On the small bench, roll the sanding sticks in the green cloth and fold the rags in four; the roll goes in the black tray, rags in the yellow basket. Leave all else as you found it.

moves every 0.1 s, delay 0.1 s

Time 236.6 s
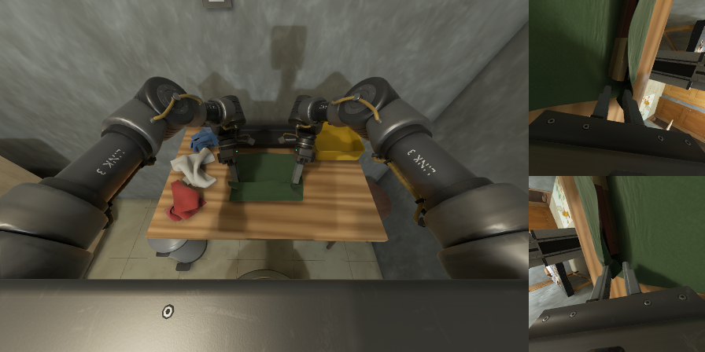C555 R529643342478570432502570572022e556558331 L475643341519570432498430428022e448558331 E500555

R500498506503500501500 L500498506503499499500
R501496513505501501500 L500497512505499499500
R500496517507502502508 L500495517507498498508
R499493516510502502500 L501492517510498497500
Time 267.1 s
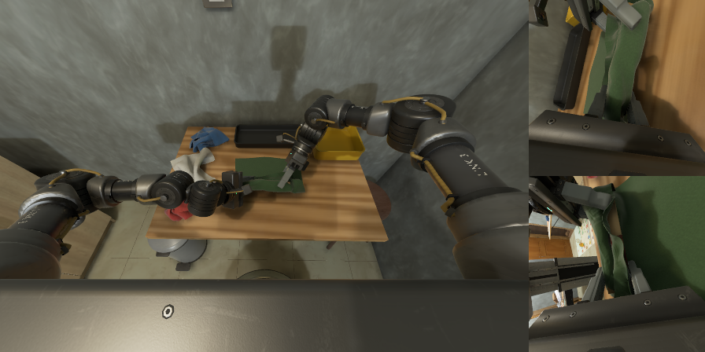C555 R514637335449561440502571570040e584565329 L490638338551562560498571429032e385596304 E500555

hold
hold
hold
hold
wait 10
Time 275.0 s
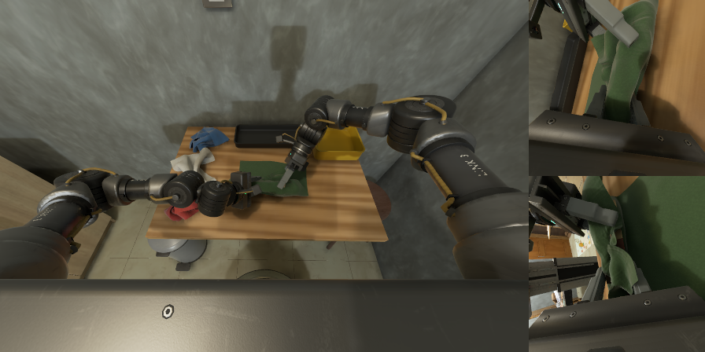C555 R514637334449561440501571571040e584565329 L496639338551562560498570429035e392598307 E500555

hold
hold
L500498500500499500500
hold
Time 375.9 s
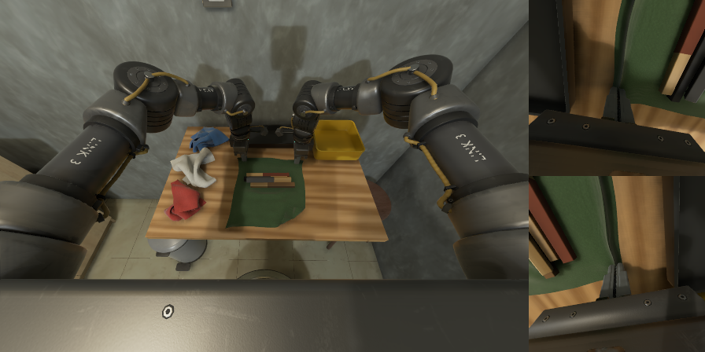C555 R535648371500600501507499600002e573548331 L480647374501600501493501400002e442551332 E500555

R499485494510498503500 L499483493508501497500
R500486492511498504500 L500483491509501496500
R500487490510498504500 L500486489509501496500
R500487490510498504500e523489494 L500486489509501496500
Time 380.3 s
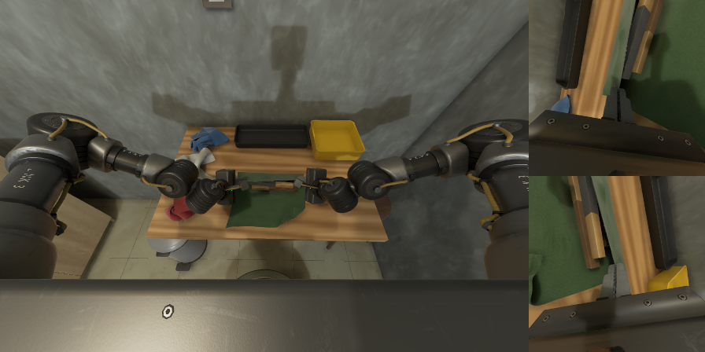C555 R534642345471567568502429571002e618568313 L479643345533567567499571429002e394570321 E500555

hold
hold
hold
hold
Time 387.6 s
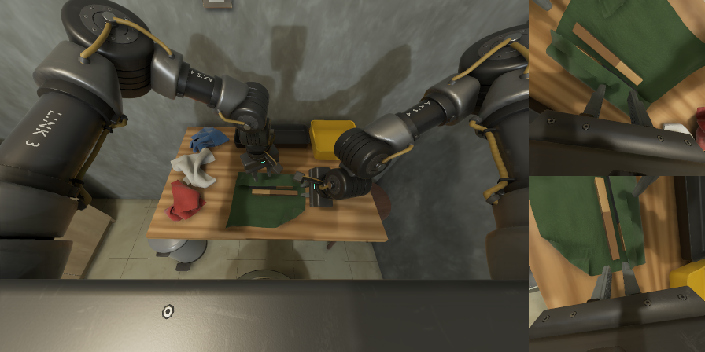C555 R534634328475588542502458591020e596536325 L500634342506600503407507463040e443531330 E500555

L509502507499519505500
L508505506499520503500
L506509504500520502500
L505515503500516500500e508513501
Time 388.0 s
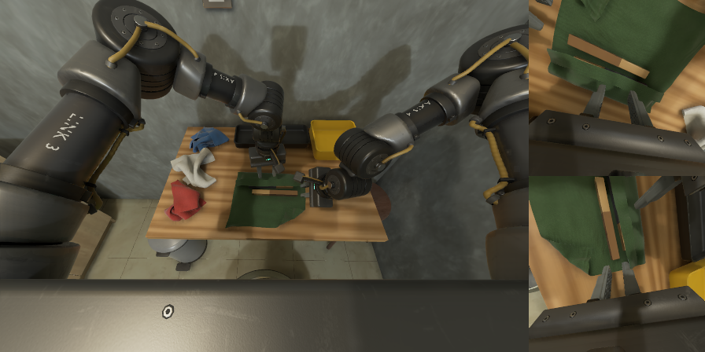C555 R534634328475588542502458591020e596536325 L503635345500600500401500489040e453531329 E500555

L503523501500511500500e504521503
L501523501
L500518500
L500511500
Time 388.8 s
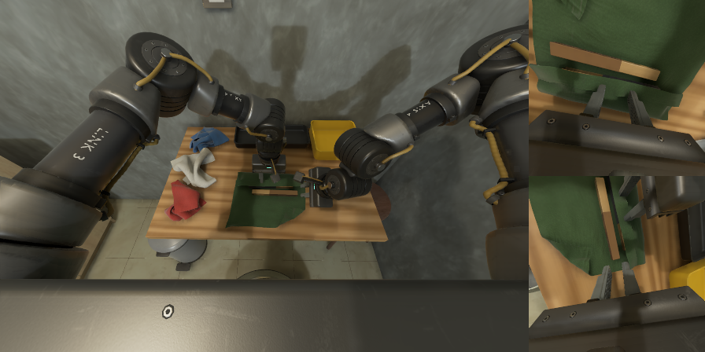C555 R534634328475588542502458591020e596536326 L504646346500600501400500502040e456540330 E500555

L500505500499500500491
hold
hold
hold
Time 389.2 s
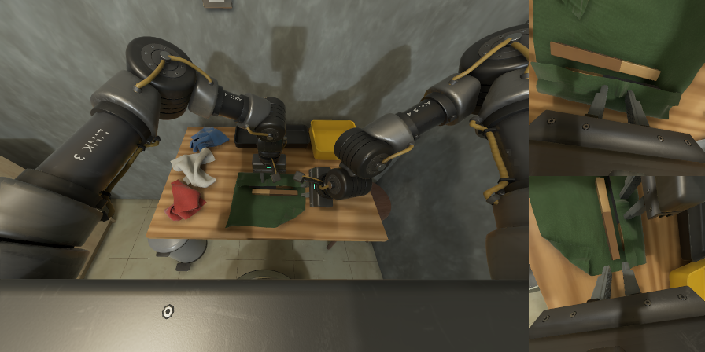C555 R534634328475588542502458591020e596536326 L505645346500600500400500502032e456542330 E500555

L499505500500500500492
hold
L499505500500500500490
hold
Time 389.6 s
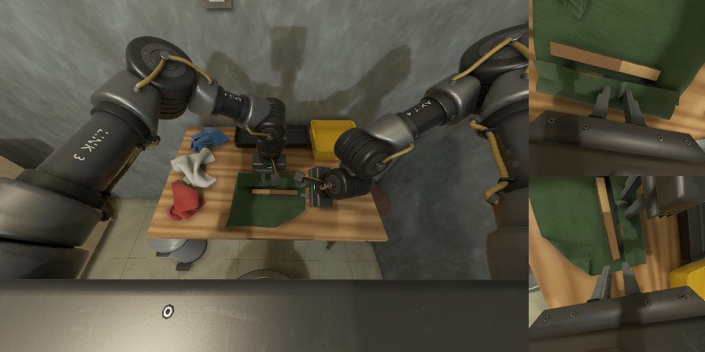C555 R534633328475588542502458591020e597536326 L505645346500600501400500502018e456542330 E500555

L499505500499500500493
hold
L500505499500500500495
hold
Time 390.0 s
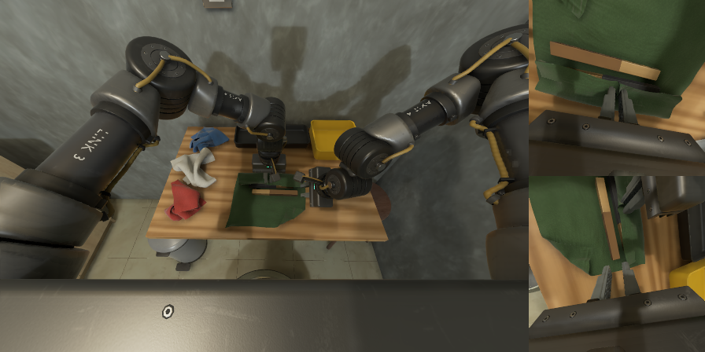C555 R534633328475588542502458591020e597536326 L505645346500600500400500503003e456542330 E500555

hold
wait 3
L499503500
L499499501
L499492502
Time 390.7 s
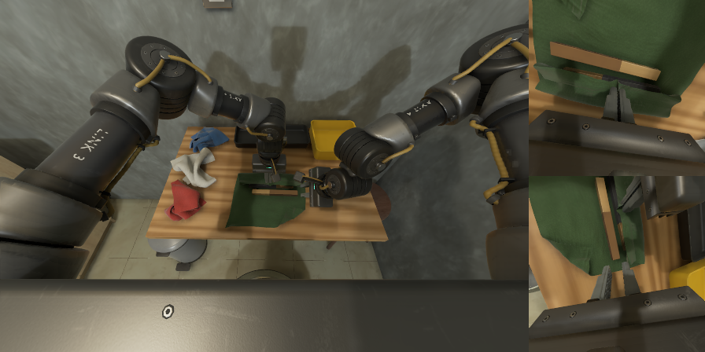C555 R534633328475588542502458591020e596536325 L505645346500600501400500503002e455542330 E500555

L500485503
L500480503500500499500
L500479504
L499480507499500497500
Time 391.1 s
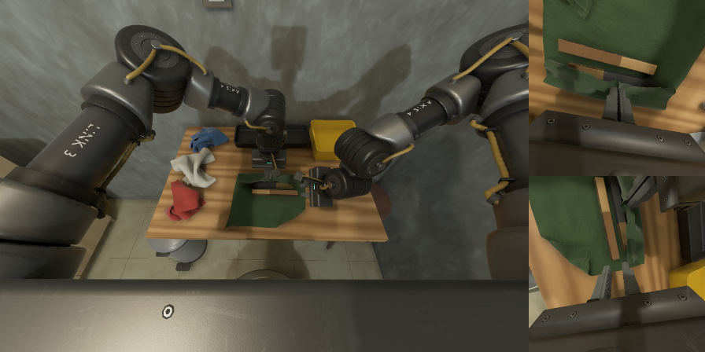C555 R534633328475588542502458591020e596536325 L504640347501600501400501503002e454538330 E500555

L500482512499500495500
L499485515500500492500
L500488517500500491500
L499490519500500489500
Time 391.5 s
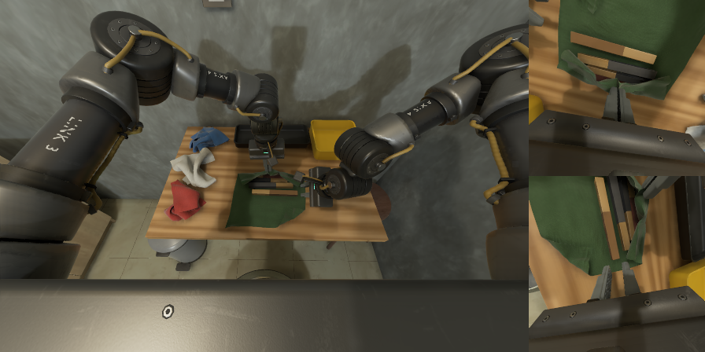C555 R534634328475588542502458591020e596536325 L504633351508600500400508503002e449534330 E500555

L500494520500500488500
L499498521500500488500
L499502521500500488500
L499506520500500488500
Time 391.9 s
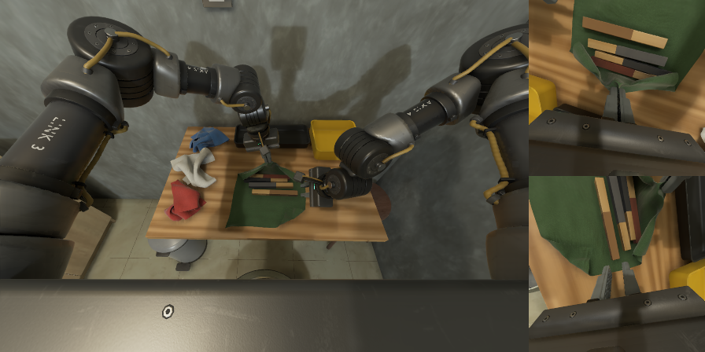C555 R534633328475588542502458591020e597536325 L504631359523597500403523503002e440536331 E500555

L499509518500500488500
L500512516500500489500
L500514515500500490500
L500515514500500490500
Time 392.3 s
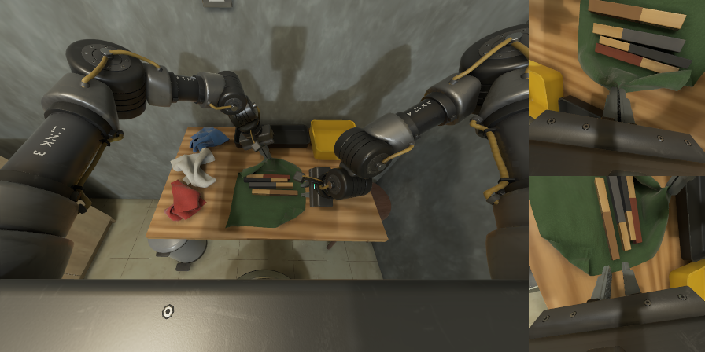C555 R534633328475588542502458591020e597536325 L504635367540592499408540503002e431545332 E500555

L499514514500500491500
L499513513500500491500
L500511512500500492500
L500508508
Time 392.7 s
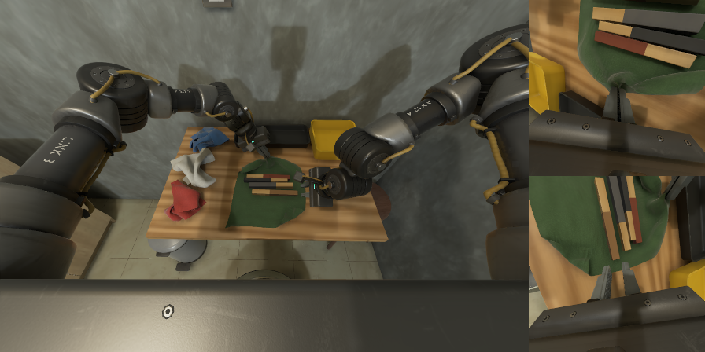C555 R534633328475588542502458591020e596536325 L504641372551586499414551503002e428553332 E500555

L500505505500499497500
L501502502
L500501501500500499500
hold
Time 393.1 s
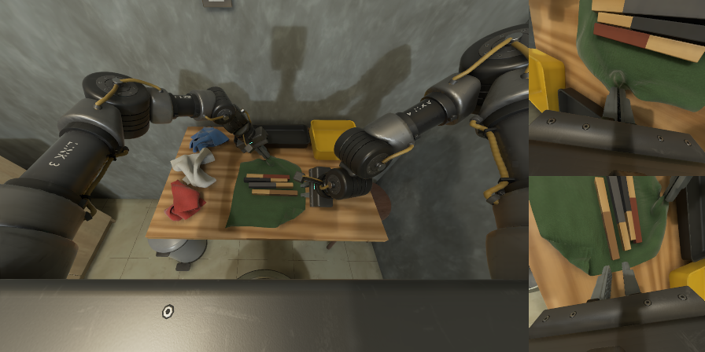C555 R534634328475588542502458591020e596536325 L504642374553585499415553502002e428556332 E500555

hold
hold
R496500500498500499510
R492501502496501498500
R484503504492501496500
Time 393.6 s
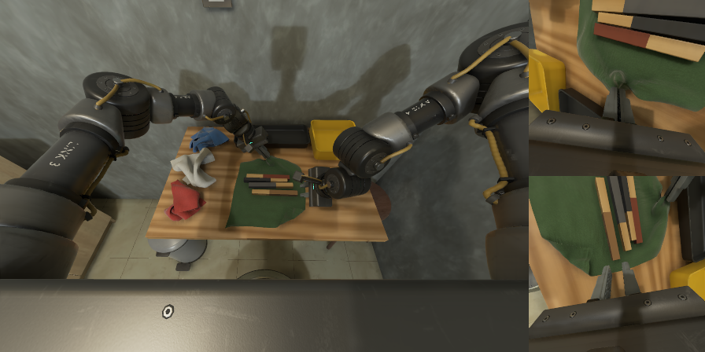C555 R533634328476588540502459591020e596536325 L504642374553585499415553502002e428556332 E500555

R478504505488502494500
R474504506486502492500
R473504506486502491500
R473504506485502492500
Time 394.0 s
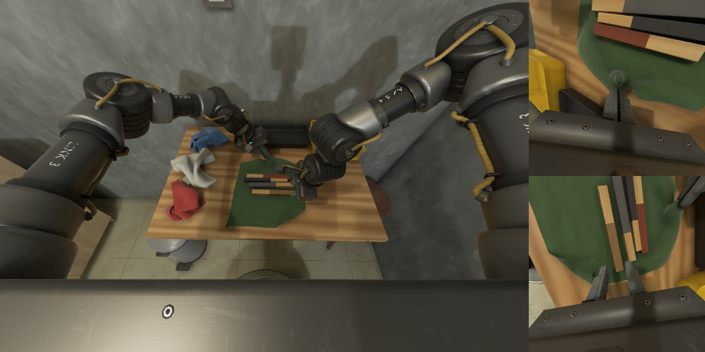C555 R525635330485595526502474596030e584532328 L504642374553585499415553502002e428556332 E500555

R473505506485502492500
R474507506486502492500
R476511505487502492500e459507502
R483518504491502495500
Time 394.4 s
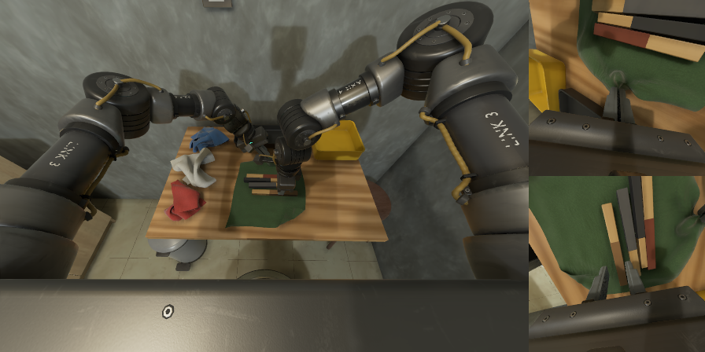C555 R514638333496600507503493600030e568532330 L504642374553585499415553502002e428556332 E500555

R491523501495501498500
R498524500
R500519500500500500500
R500513500
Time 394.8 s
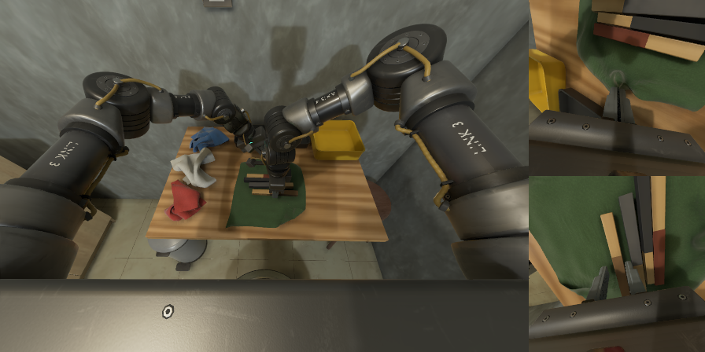C555 R511646333500600500504500600030e560538331 L504642374553585499415553502002e428556332 E500555

R499507499
R500503500
hold
hold
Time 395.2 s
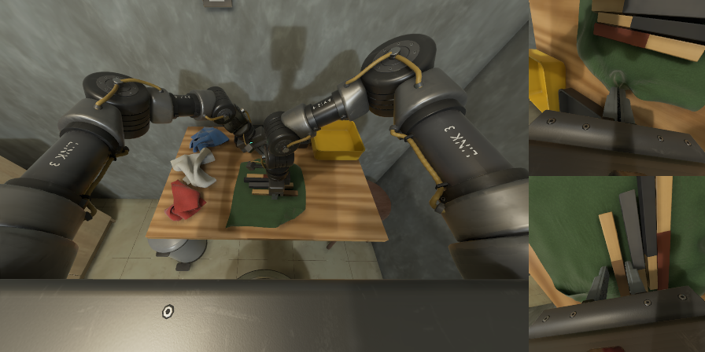C555 R511649333500600500504500600030e559542331 L504642374553585499415553502002e428556332 E500555

R500500500500500500470
hold
hold
hold
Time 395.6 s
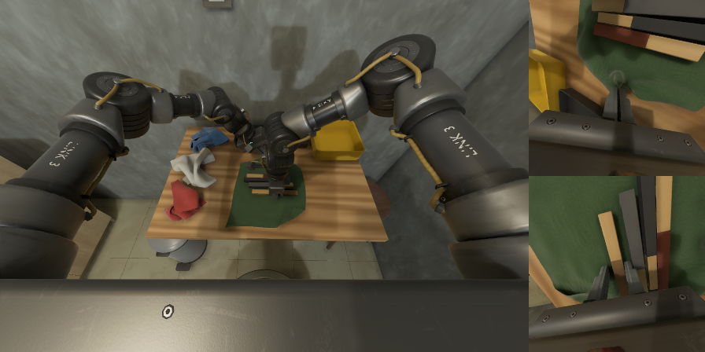C555 R510649333500600500504500600021e559542331 L504642374553585499415553502002e428556332 E500555

hold
hold
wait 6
R500498500
R500495500
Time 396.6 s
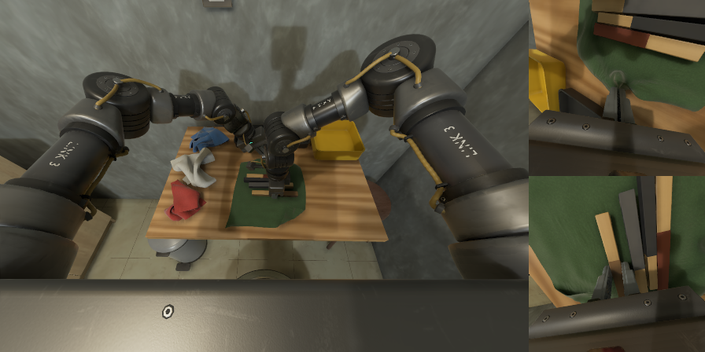C555 R510649333500600500504500600019e559542331 L504642374553585499415553502002e428556332 E500555

R499490500
R498487500
R497485502
R496486503
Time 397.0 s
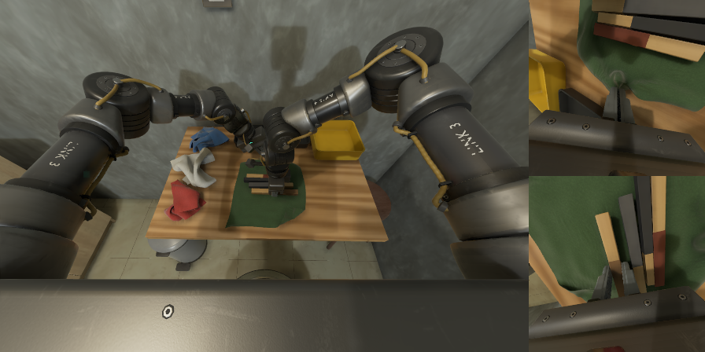C555 R510645333500600500504500600019e559539331 L504642374553585499415553502002e428556332 E500555

R495490508
R494495512500499500500
R494498514e492497499
R494500514500499500500
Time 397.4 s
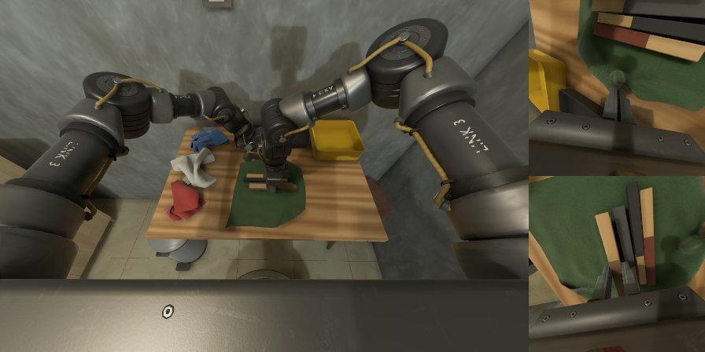C555 R508642337500600500503500600019e558537330 L504642374553585499415553502002e428556332 E500555

R494502514500499500500
R495504513
R497506509
R498508504
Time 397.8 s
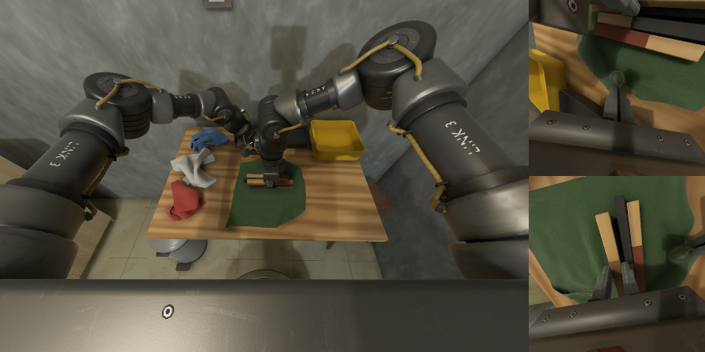C555 R506643342500600500502500600019e555537330 L504642374553585499415553502002e428556332 E500555

R499507501
R500504500
hold
hold
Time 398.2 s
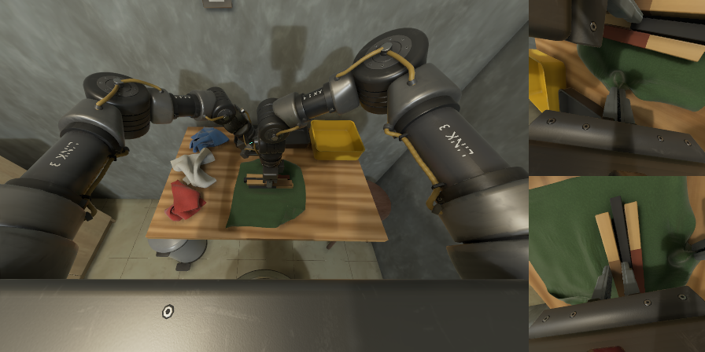C555 R506645343500600500502500600019e554540330 L504642374553585499415553502002e428556332 E500555

hold
R500500500500500500510
R500500500500500500507
hold
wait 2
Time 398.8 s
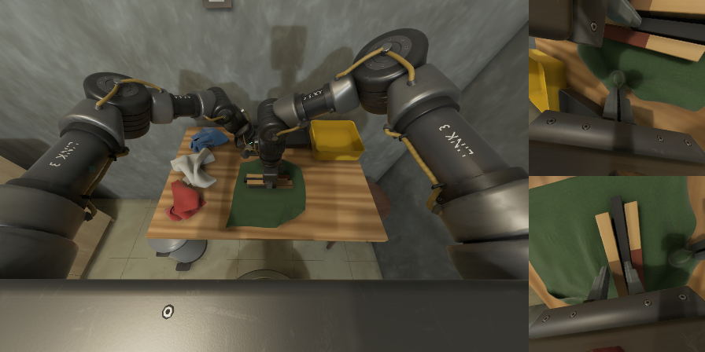C555 R506645343500600500502500600026e554540330 L504642374553585499415553502002e428556332 E500555

hold
R501497499
R501493499
R504486497500499500474
R507479494500498500500
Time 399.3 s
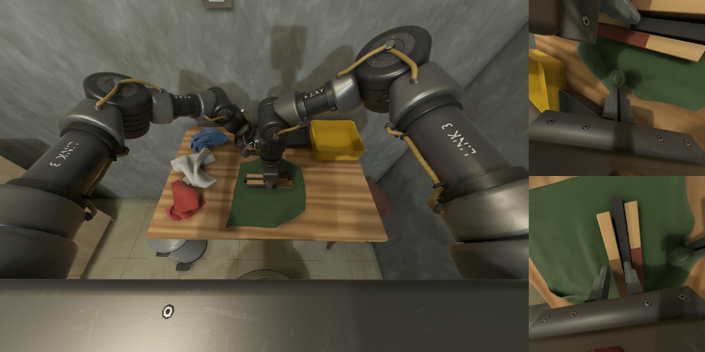C555 R506644343500600500502500600026e555539330 L504642374553585499415553502002e428556332 E500555

R512480487500495500500
R517490478500491500500e517486499
R522499472500488500500e518490499
R523503471500487500500
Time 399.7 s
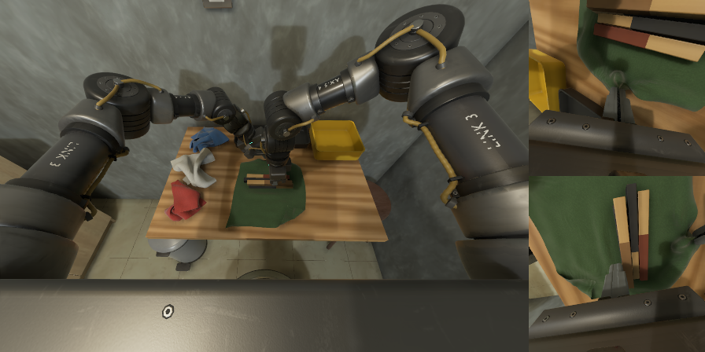C555 R512638335500600500491500600000e562532330 L504642374553585499415553502002e428556332 E500555

R522503471500488500500
R522503471499487500500
R520507473499488500500
R517514477500490500500
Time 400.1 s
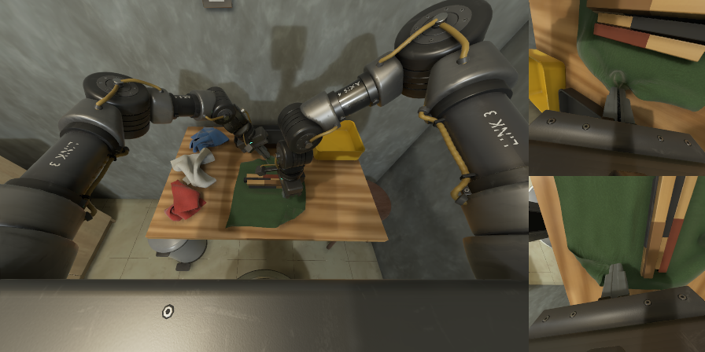C555 R520639325500600500476500597000e567531329 L504642374553585499415553502002e428556332 E500555

R512520483500493500500
R506522492
R502519498
R500514500
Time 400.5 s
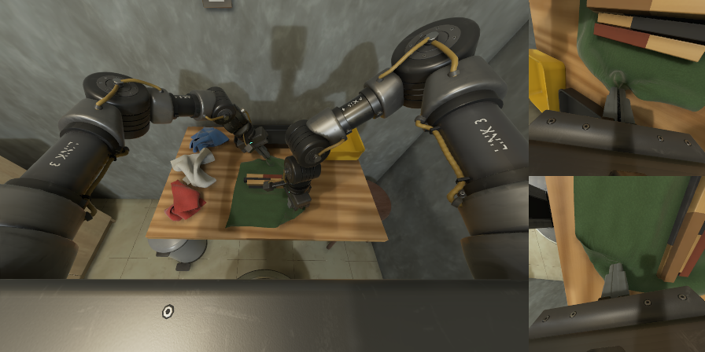C555 R524647320499600500468500595000e570536330 L504642374553585499415553502002e428556332 E500555

R500509500e500513501
R500506500e504513501
R500504499e505510501
Re500504500
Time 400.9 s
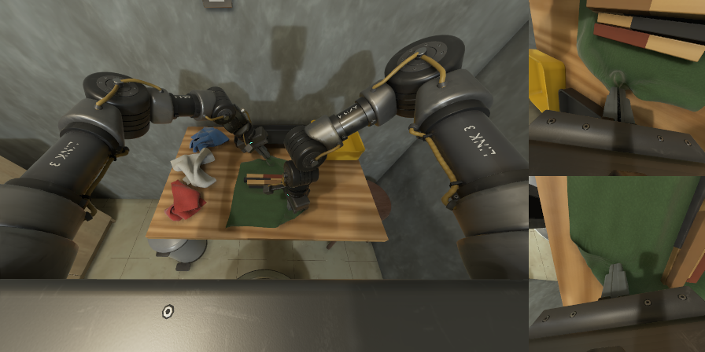C555 R524650320500600500468500595000e571542331 L504642374553585499415553502002e428556332 E500555

R500500499
R501500497
R504501494
R506501491
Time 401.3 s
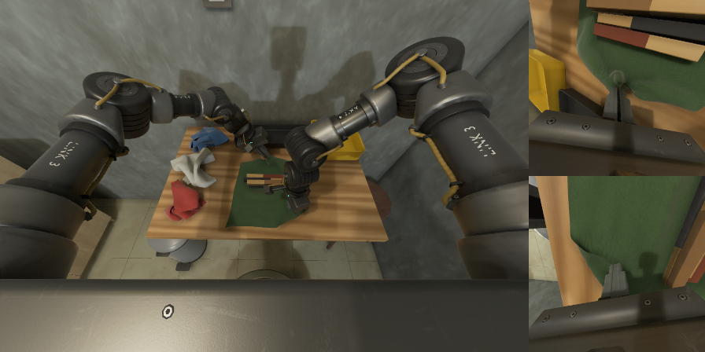C555 R524650319500600500468500595000e571542331 L504642374553585499415553502002e428556332 E500555

R508500488
R509501486
R509501486
R509501486
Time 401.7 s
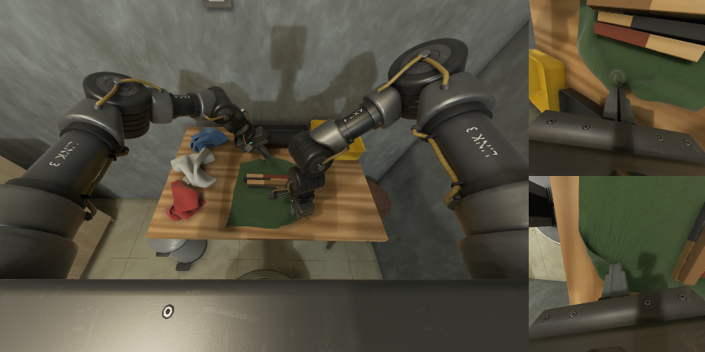C555 R527650314499600500468499595000e573543331 L504642374553585499415553502002e428556332 E500555

R509501486
R510501486
R510501486
R510501486
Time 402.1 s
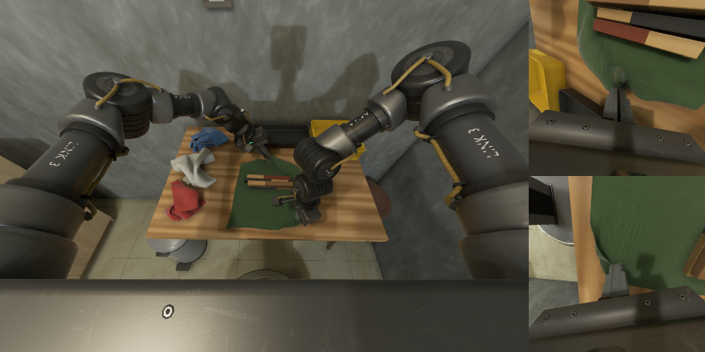C555 R531650309499600500468499595000e575544331 L504642374553585499415553502002e428556332 E500555

R509501486
R509501486
R509501487
R509501488
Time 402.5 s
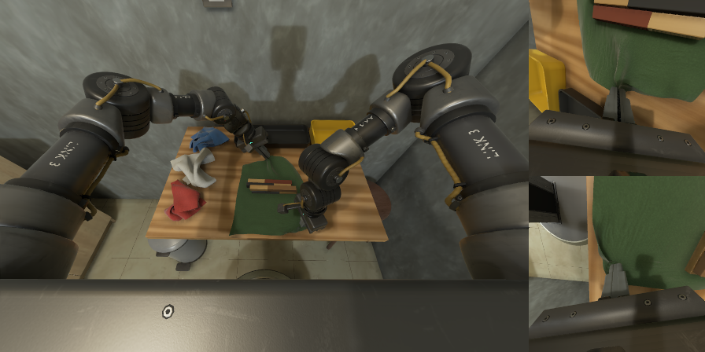C555 R535650303499600500468499595000e576545331 L504642374553585499415553502002e428556332 E500555

R507501490
R505501493
R503500495
R503499496
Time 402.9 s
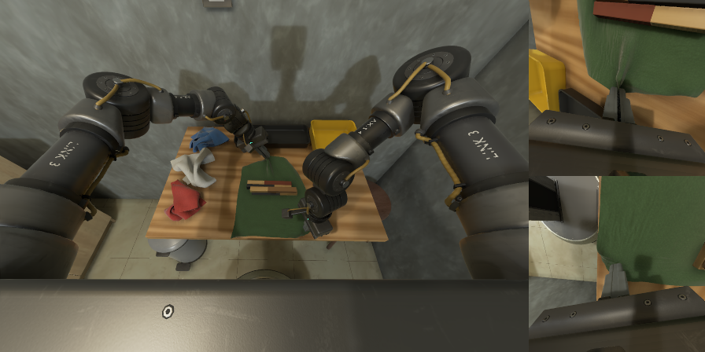C555 R536650300499600500468499595000e577546331 L504642374553585499415553502002e428556332 E500555

R502495497500501499540
R502490497500504499500
R500487500500507500500
R498487505500511500500
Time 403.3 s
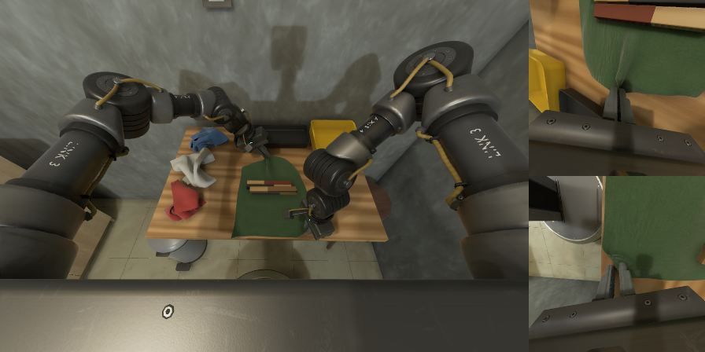C555 R537648299500600500471500596017e576544331 L504642374553585499415553502002e428556332 E500555

R495487508500514500500
R494487510500515500500
R495489510500514500500
R496490509500513500500
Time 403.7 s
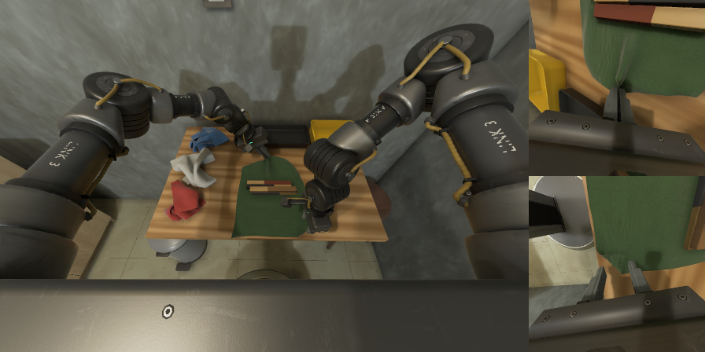C555 R536643302500600500489500599040e576538330 L504642374553585499415553502002e428556332 E500555

R496492507500510500500
R497494504500507500500
R499497502
hold
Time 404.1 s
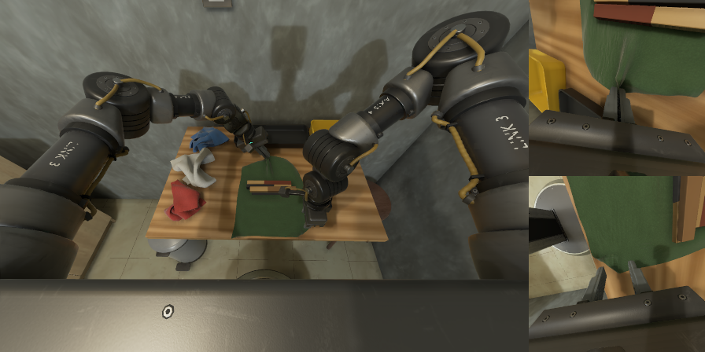C555 R534640305500600500502500600040e577534329 L504642374553585499415553502002e428556332 E500555

hold
R500500500
hold
L500499499
L500497498
R501499498 L500494496500500501500
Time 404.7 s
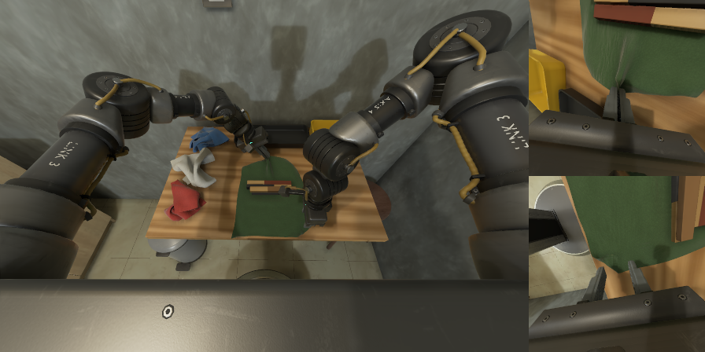C555 R534640305500600500502500600040e577534329 L504642374553585499415553502002e428556332 E500555

R502499496 L500490492500500503500
R504498495e502496500 L501486488500500505500
R505498494e502496500 L501483485501500505500
R505498494e502495500 L501483483501500505500
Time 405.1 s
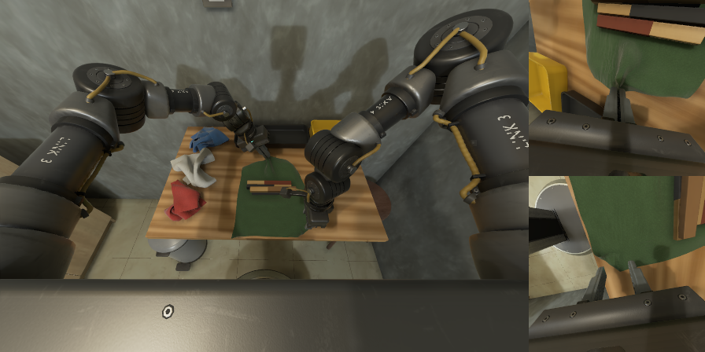C555 R536639303500600500502500600040e577533329 L504637369548587499413548502002e427550332 E500555

R504498494 L501484482502500504500
R503498495 L501486481503500504500e495481499
R502499497 L500487480504500504500e494481498
R501500498 L501488480505500503500e496483498
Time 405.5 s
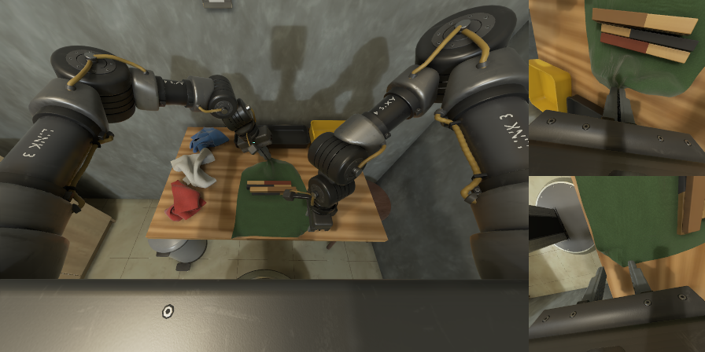C555 R537639301500600500502500600040e577533329 L505632362544590503410543504002e425543331 E500555

L501491479506500503500
R500498500 L502491479507500502500
L501495478507500502500
L501496478507500502500
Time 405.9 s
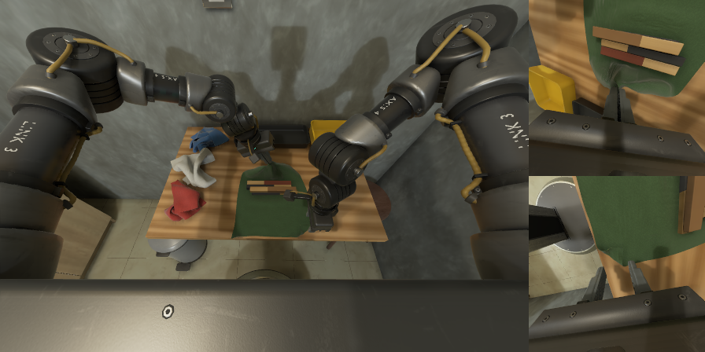C555 R537639301500600500502500600040e577533329 L505628355541591511409540507002e423539331 E500555

L501498478508500502500
L502500478509499502500
L502503478510499501500
L502505478510500501500
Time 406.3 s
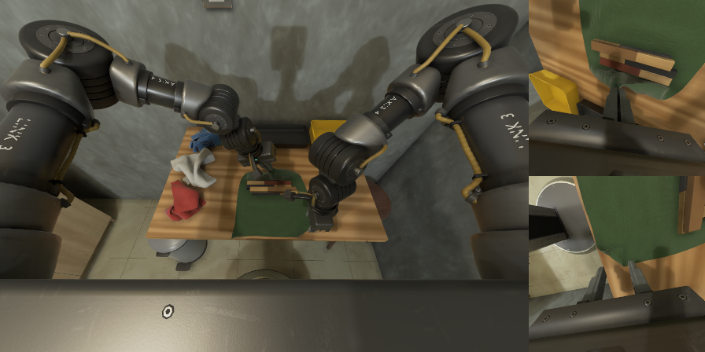C555 R537639301500600500502500600040e577533329 L506628346538590521408537511002e424537331 E500555

L501507479511500500500
L501508480511500500500
L501511481511500500500
L501513482511500500500e521509502
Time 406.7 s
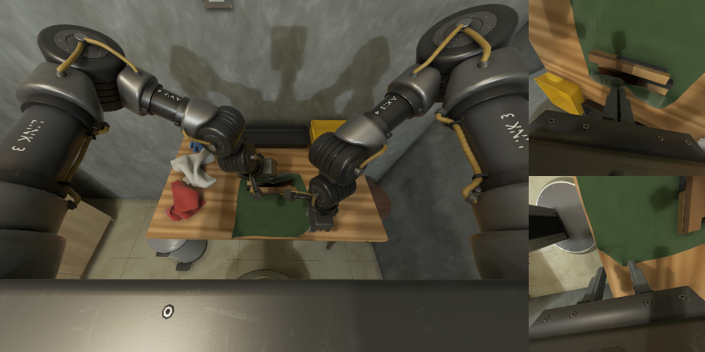C555 R537639301500600500502500600040e577533329 L506630338538586535408535516002e428538331 E500555

L501515484511500500500
L501516486511500500500
L501519488510500500500
L500521491509500500500
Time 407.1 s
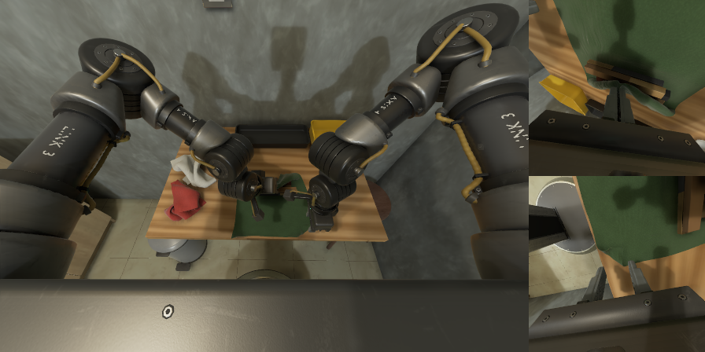C555 R537638301500600500502500600040e577532329 L506636332538579547408532521002e436543332 E500555

L501519494508500500500
L501517496507500500500
L500513497505500500500
L500509499
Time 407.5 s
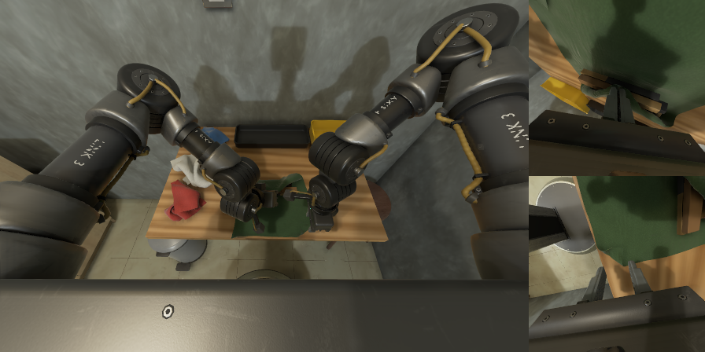C555 R537638301500600500502500600040e577532329 L507643330539574555408530525002e444552332 E500555

L500507501501500500500
L500503501
R500500500
hold
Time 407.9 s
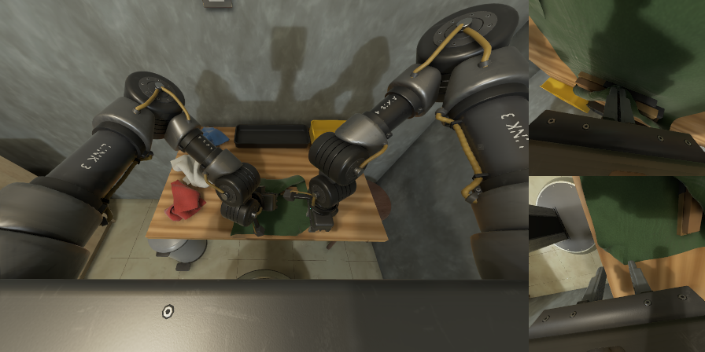C555 R537638301500600500502500600040e577532329 L507645330539572557408530525002e444556332 E500555

hold
hold
R501498505 L499497501498500500500
R503496511 L499493502496501500500
R507492522 L500486504493501499500
